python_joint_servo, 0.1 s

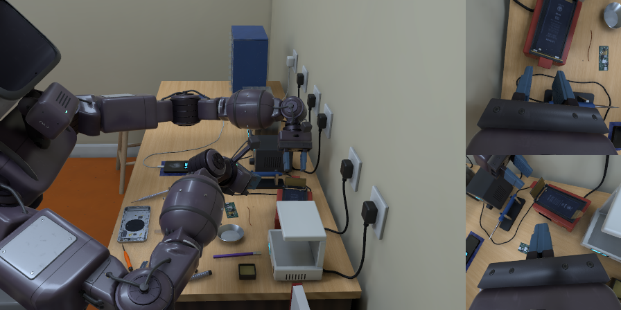R joints 113 57 -51 112 -136 62 51, 819 -1 140, 68 50 -54, 55 -83 -8, 0. L joints 125 52 -57 47 -67 84 -70, 955 153 95, -2 -64 -77, -100 3 1, 37. Torso joints 18. Camera 724 -986 744, 4 88 -47, 100 -4 1
right.servo_j([1.969, 0.995, -0.889, 1.961, -2.367, 1.090, 0.887])
right.gripper.move(0.000)
left.servo_j([2.176, 0.910, -0.989, 0.826, -1.168, 1.460, -1.219])
left.gripper.move(0.037)
torso.move(0.018)

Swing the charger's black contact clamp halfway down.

right.servo_j([2.033, 0.879, -0.959, 1.859, -2.520, 1.331, 1.105])
left.servo_j([2.172, 0.904, -0.990, 0.816, -1.167, 1.461, -1.226])
torso.move(0.019)
